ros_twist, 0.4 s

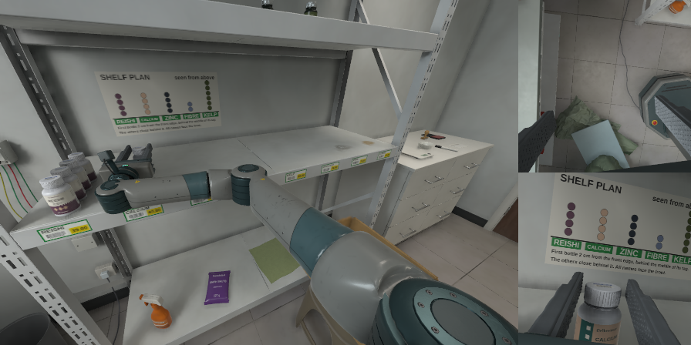R 894 -143 864, 90 -41 14, -41 -91 0, 56. L 503 552 1104, 0 0 -100, 0 -100 0, 128. Base. Head -40 28. Camera 125 -57 1106, 68 -57 -46, -64 -77 0

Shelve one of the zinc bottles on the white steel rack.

right_twist: {linear: {x: -0.055, y: 0.021, z: 0.026}, angular: {x: 0.00, y: 0.00, z: 0.00}}
right_gripper: {position: 0.056}
left_twist: {linear: {x: 0.000, y: 0.000, z: 0.000}, angular: {x: 0.00, y: 0.00, z: 0.00}}
left_gripper: {position: 0.128}
cmd_vel: {linear: {x: 0.000, y: 0.000}, angular: {z: 0.000}}
head: {pan: 0.00, tilt: 0.00}
